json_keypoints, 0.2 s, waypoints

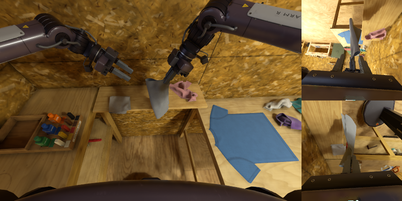R 519 -67 1284, -10 46 -88, -98 -22 0, 3. L 529 95 1310, -11 -79 -61, 99 -12 -3, 40. Base. Head 0 52. Camera 133 1 1635, 62 0 -79, 0 -100 0
{"right": {"points": [531.0, -122.2, 1389.5, 529.7, -64.3, 1283.8, 507.7, -69.3, 1283.8]}, "left": {"points": [543.2, 189.4, 1382.5, 559.1, 91.3, 1309.0, 499.8, 98.7, 1310.6]}, "base": [0.0, 0.0, 0.000], "head": [0.000, 0.900]}

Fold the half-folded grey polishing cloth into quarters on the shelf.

{"right": {"points": [535.0, -120.9, 1389.4, 530.6, -62.8, 1283.7, 506.1, -70.4, 1283.6]}, "left": {"points": [550.9, 182.3, 1364.8, 559.8, 79.5, 1296.6, 501.0, 89.4, 1300.2]}, "base": [-0.2, -0.2, 0.000], "head": [-0.001, 0.900]}
